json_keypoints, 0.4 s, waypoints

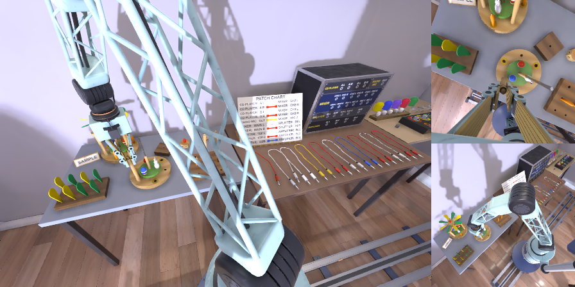R 677 -33 171, 0 -1 -100, -34 -94 1, 16. Base. Camera 31 143 722, 48 -60 -64, -78 -62 0
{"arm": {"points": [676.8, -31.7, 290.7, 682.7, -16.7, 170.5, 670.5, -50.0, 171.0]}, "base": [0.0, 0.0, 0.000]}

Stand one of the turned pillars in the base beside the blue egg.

{"arm": {"points": [675.3, -31.5, 270.5, 679.8, -19.7, 150.3, 670.0, -46.6, 150.7]}, "base": [-0.1, -0.1, 0.000]}
